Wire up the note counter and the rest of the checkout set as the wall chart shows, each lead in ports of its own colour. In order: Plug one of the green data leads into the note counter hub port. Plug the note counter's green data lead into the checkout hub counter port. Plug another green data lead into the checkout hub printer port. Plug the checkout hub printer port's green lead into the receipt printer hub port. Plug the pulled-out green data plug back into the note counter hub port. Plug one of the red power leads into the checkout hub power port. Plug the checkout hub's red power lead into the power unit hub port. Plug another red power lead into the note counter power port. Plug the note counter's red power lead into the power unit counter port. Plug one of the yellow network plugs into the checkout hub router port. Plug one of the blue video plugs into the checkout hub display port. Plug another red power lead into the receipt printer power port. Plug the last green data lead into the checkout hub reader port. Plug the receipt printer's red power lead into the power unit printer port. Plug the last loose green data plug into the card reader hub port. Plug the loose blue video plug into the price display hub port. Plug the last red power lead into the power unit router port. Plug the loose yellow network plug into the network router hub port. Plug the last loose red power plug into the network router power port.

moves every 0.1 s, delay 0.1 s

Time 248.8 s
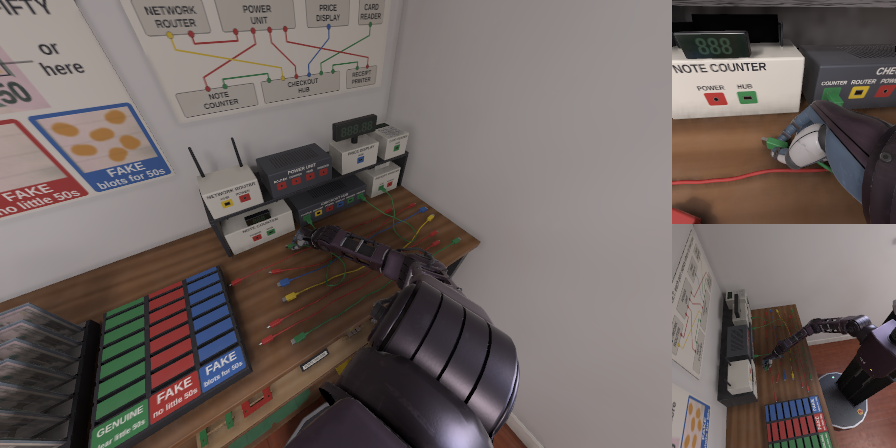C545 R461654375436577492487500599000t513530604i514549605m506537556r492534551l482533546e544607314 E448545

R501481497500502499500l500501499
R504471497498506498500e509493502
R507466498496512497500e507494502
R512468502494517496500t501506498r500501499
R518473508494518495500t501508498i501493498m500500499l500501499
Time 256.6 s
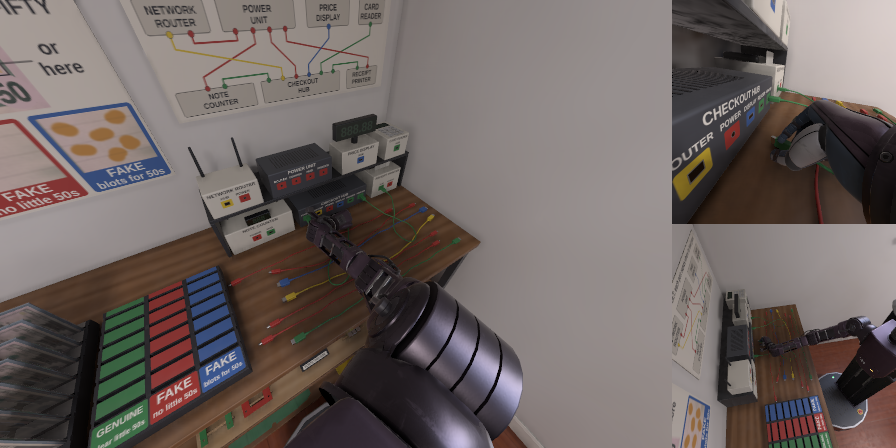C545 R504650406500576565589471534004t512527604i513552605m505537563r492534555l482533550e520613314 E448545

R503500500500508500500e483499501
R501501499500505500500
R501502499e492501499
R500502499e494502497
R500502499e495502498
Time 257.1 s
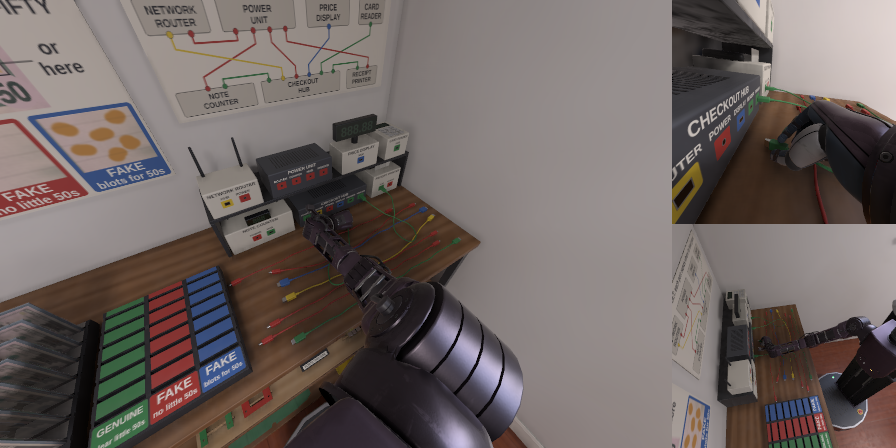C545 R506651406506575566592471525004t512527604i513552605m505537563r492534555l482533550e515613314 E448545

R501502500
R502502500
R504502500
R505502500i499500501
R505502501
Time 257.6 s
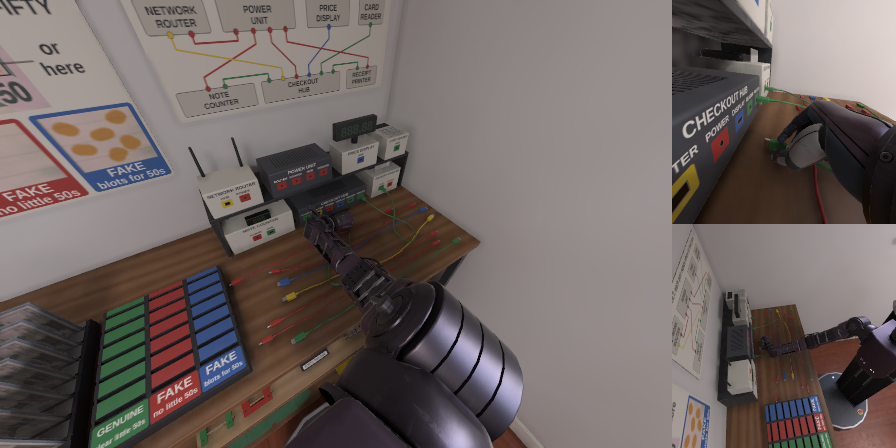C545 R507651407506575566592471524005t512527604i513553605m505537563r492534555l482533550e515613314 E448545

R504501501
hold
Ri500498499
hold
Ri500498499
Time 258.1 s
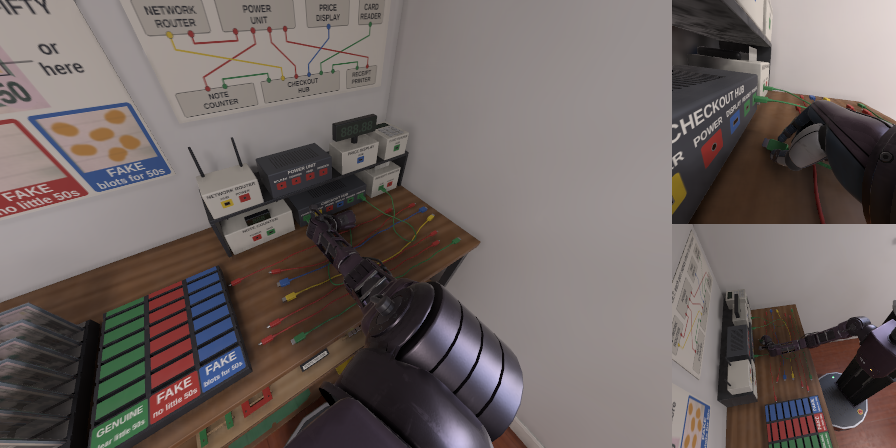C545 R508652407506575566592471525005t512527604i513552606m505537563r492534555l482533550e516613314 E448545

Ri500498499
hold
hold
hold
R501501499
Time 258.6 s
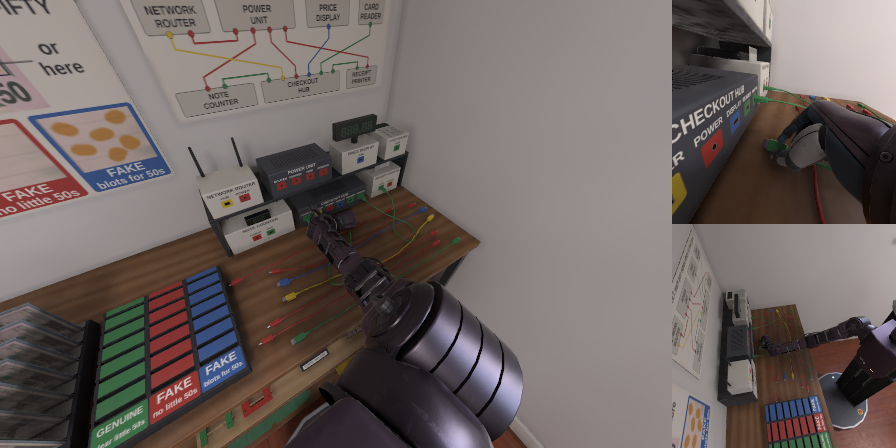C545 R508652407506575566592471525004t512527604i513551605m505537563r492534555l482533550e516613314 E448545

R502501499
R503501500
R503502500i499499500
R503502500499500501500
R503501500499500502500
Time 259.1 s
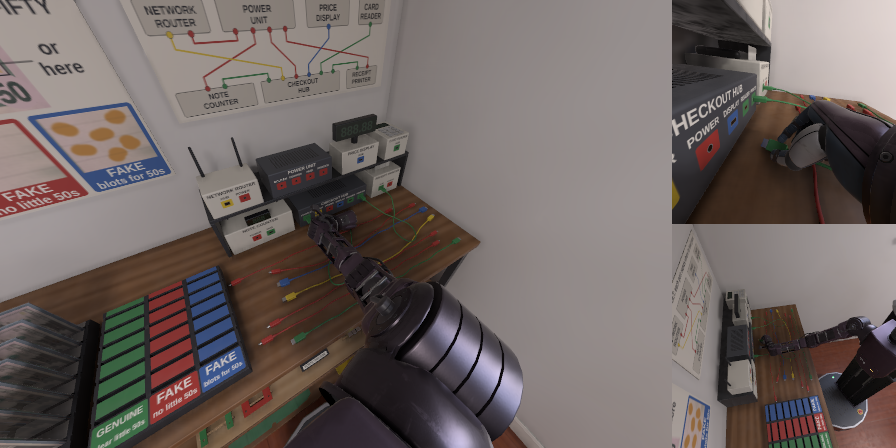C545 R510652407506575566592471525005t512527604i513552605m505537563r492534555l482533550e517613314 E448545

R503501500499500504500
R503501500498500506500
R503501500498500509500i500498500
R503501500498500511500
R502501500498500511500
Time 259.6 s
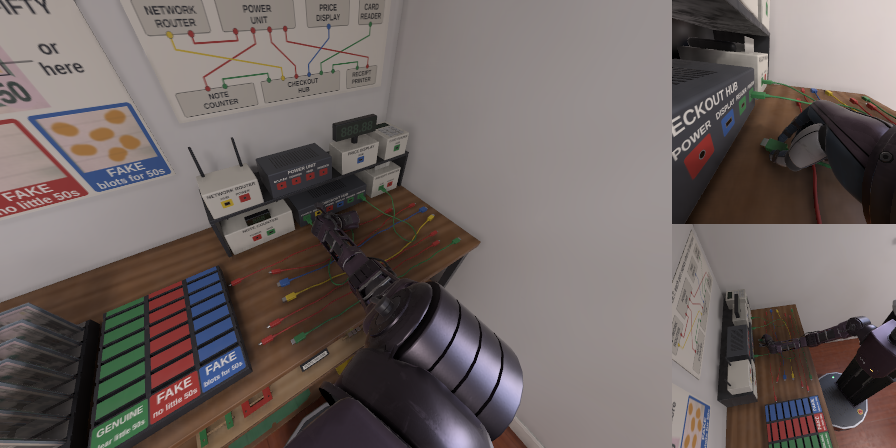C545 R511653408498577563595482525006t513526605i513553606m505537563r492534555l482533550e520614313 E448545

R501501500498500509500
R501501500498500508500t499501500
R501501500498499507500i500497499
R500501499499500505500t499501500
R500502499499500503500
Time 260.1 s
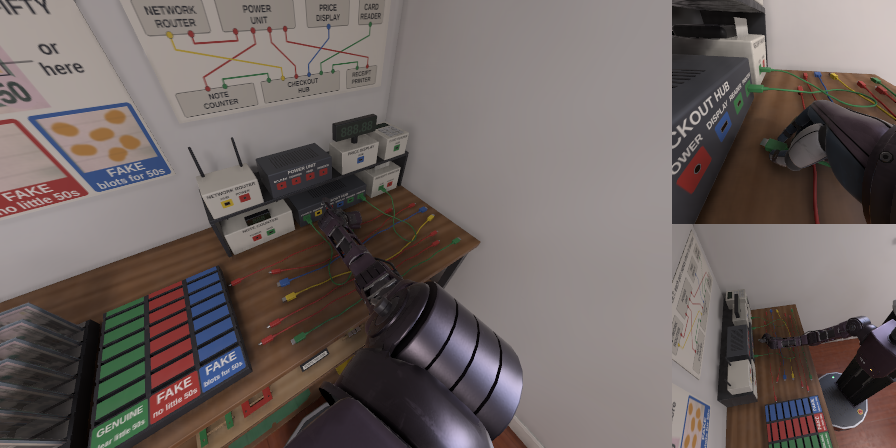C545 R511654408485578560596498526005t513526605i513552606m505537563r492534555l482533550e522614313 E448545

Rt499502500
hold
R499501499500500500500t498502499
Ri500497499
hold
Rt499505498i501494498
Rt500514496i502487496m500500498r500500498l500500499
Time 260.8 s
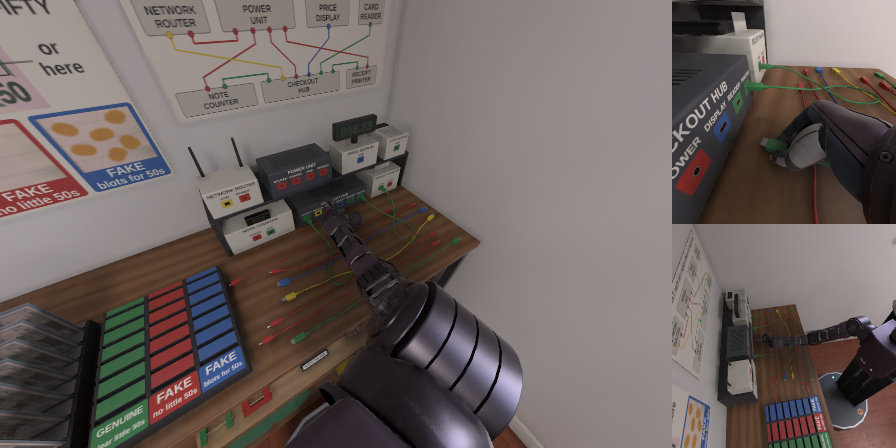C545 R511654408483578560597501526005t513526604i513552605m505537563r492534555l482533550e522614313 E448545

Rt502522492i504479492m500500497l501500498
Rt502525490i504477490r500500497
Rm500500497l501500498
Rm500500497r500500498l501500498
R500500500t502523490r500500498
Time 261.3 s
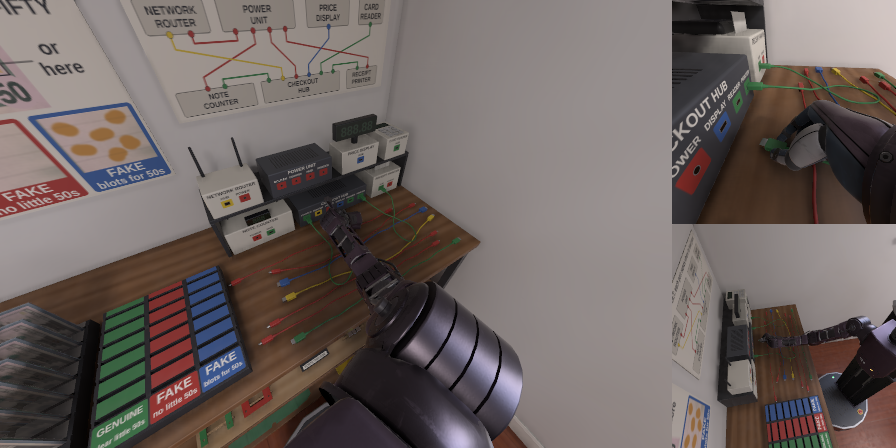C545 R511654408483578560597501526003t513528604i514551605m505537559r492534552l483533547e522614313 E448545

Ri503477489m500500497r500500498l500500498
R500497499
R500487497499500497500m500500497r500500498l500500498
R499476495498500495500t502519493i503480492r500500498
R494467490496500490500t502512496i502487495m500500498l500501498e493500500
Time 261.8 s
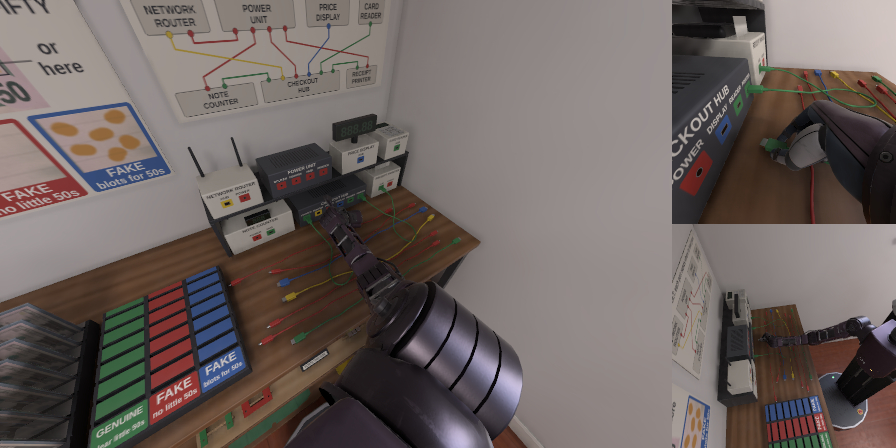C545 R511649407486580559596498526003t513528604i514551605m505537555r492534550l482533545e523614312 E448545

R485465485494500485500t502515495i502485494m500501498r500501498e463506491
R475472478492500483500t502517494i502482493e436509481
R466483473492500484500t502520492i503480491l500501499e429506475
R463491471497497494500t503522491i504478490r500501499e442506469
R463496471502493504500t503523490i503477489e456508462
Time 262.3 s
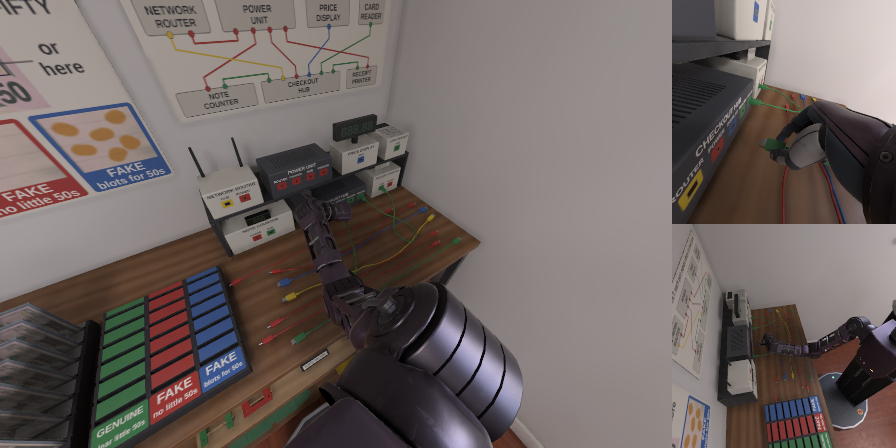C545 R500638396503587550593480530003t512528604i518550605m505538553r492535548l482535543e498618303 E448545

R464499471504491509500t505523491e468509460
R464500471504491509500t507523491r499501499e485510467
R464500472504492508500t506517494i503485494e502511475
R464500473503493508500t504515495i502487495e510511481
R463500473503493507500t502517494i503485494e511509486
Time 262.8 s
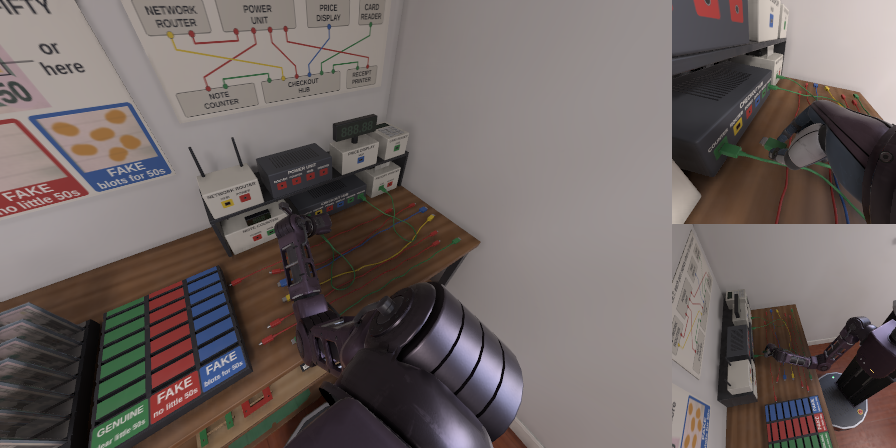C545 R480637382482582554590492543004t516528604i514551605m505538553r491536547l482535543e491623287 E448545

R462499473502494507500t501519493i503482493e509507488
R461500473502495506500t501521491i504480491e502504488
R461501474502495505500t501523490i503477489e495502487
R460505478501496504500t500520493i502480492e491500490
R461509485501497503500t499512496i502487496e491497499
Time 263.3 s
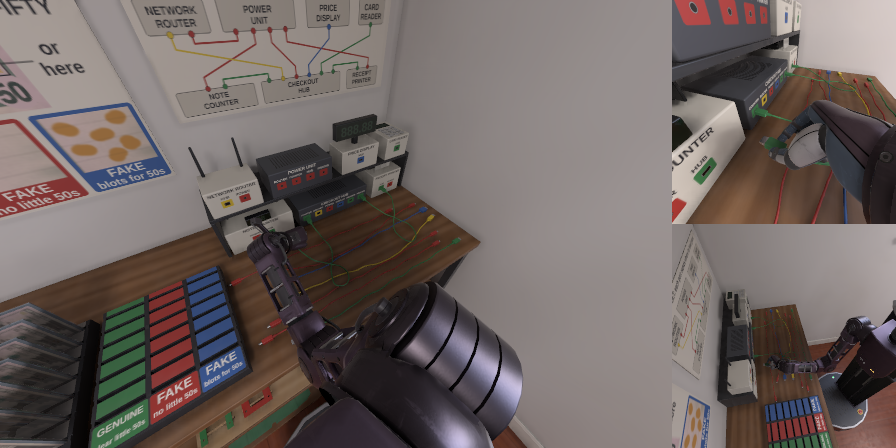C545 R459638369469578555586499551003t515528604i515551605m505538553r491536547l482535543e491625280 E448545

R467516500501498502500t500510497i500489496e496495513
R478520515t503511496i497487495e497493521
R486516520500499501500t505514495i501485494e492491518
R489509517t504517494i503484494e490490513
R494502509t502519493i503482493
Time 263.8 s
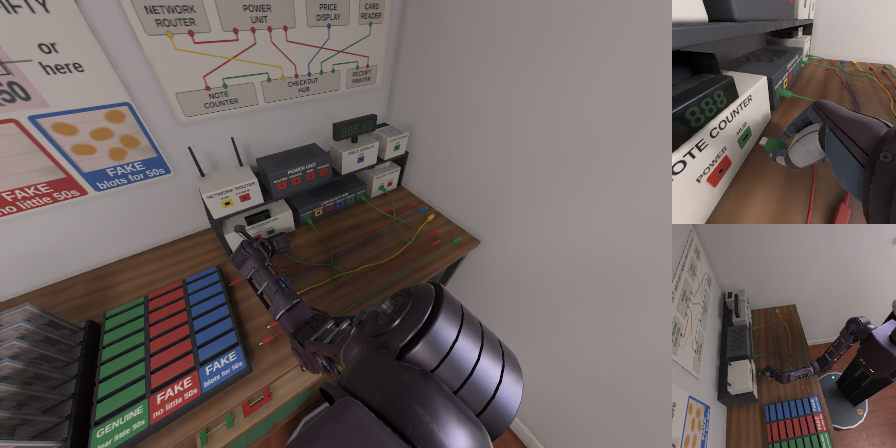C545 R447646374466577555585500552004t515528604i514551605m505538553r491536547l482535543e487621287 E448545

Rt501521492i503480491
Rt501519493i503481492
Rt500511496i502488496
Rt501510497
Rt506510497i492489495
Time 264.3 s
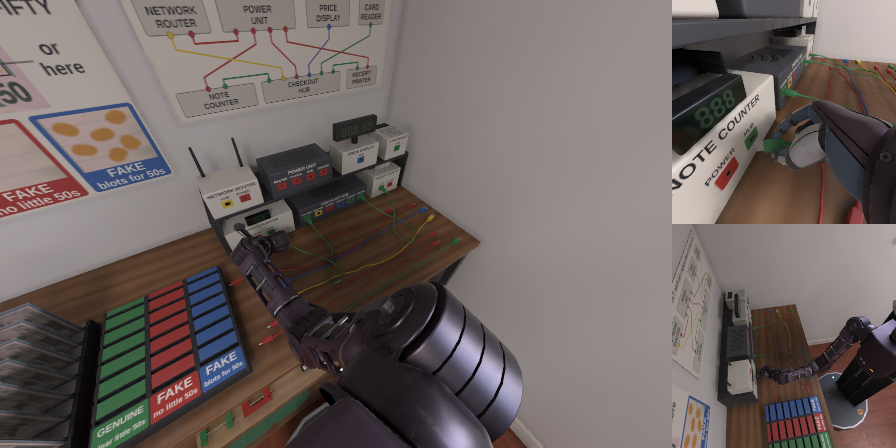C545 R447646375466576555585500552003t511528604i517551606m505538553r491536547l482535543e487621288 E448545

Ri498488496
Ri500490497
hold
Rt500511497
hold
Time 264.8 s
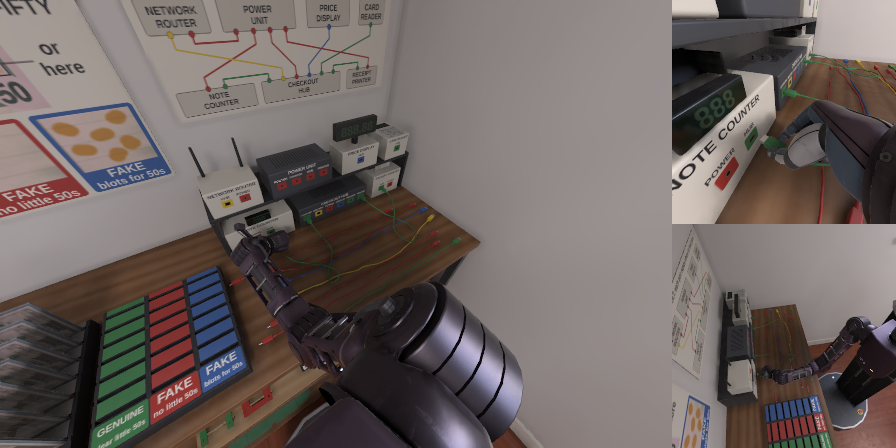C545 R447646375466576555585500552004t517528604i513552606m505538553r491536547l482535543e487621288 E448545

Rt498510497i502489496
hold
R499499499500499499500
R499499500499495496500
R499499501498493494500
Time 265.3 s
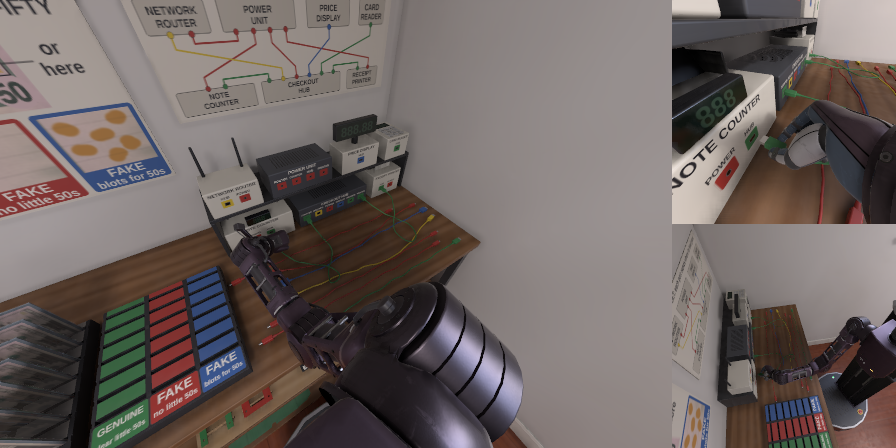C545 R447646375466578553584498555004t515528604i513552605m505538553r491536547l482535543e487621289 E448545

R499500501498492494500
R499499500499493495500
R499499499500496497500
hold
hold
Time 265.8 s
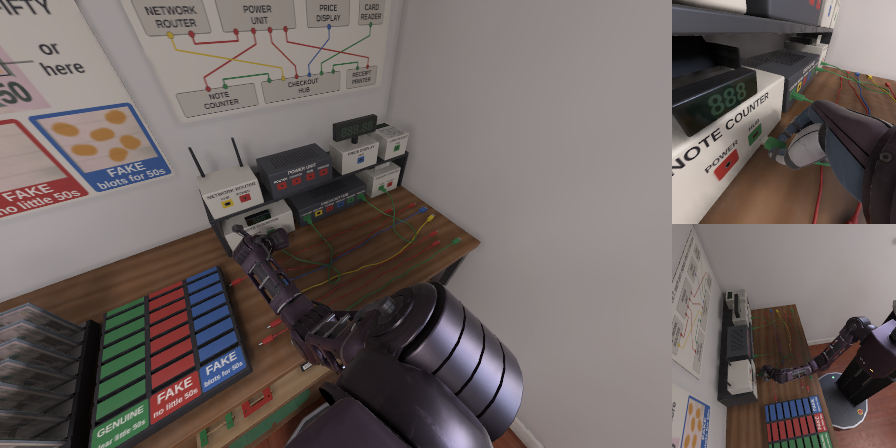C545 R446646376467581549578494562004t515528604i513552605m505538553r491536547l482535543e489621290 E448545

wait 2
R501499501
R500499503
R499499504t499510497i502488496
R498499504
R498499504
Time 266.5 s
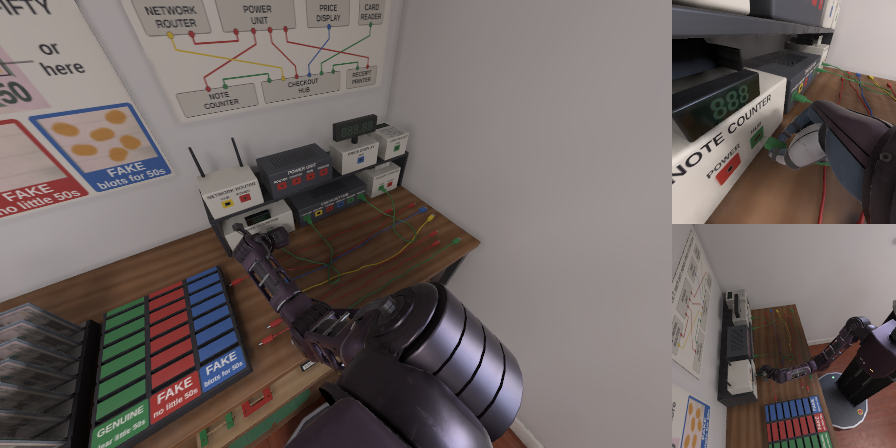C545 R446646378467581549578494562004t514528604i513551605m505538553r491536547l482535543e488620291 E448545

R497499503
R497499502499501501500
R498499501499503502500
R498498500498504502500
R497498500498504502500t501512496i502486495
